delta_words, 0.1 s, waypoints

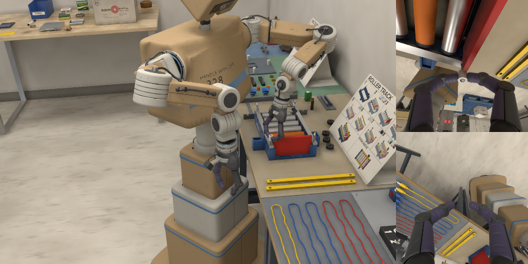R 48 810 1041, 0 100 0, -65 0 76, 27, tips 0 -22 146, 0 21 147. L 243 901 1466, -25 96 -11, 43 1 -90, 10, tips 0 15 130, 0 -12 130. Base. Camera 995, -3 50 86, 100 5 0

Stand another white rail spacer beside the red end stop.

R right 0 tipaway 0 open 1t500500500 L down 10 tipright 1 close 10t500490494i500516490 B500500500
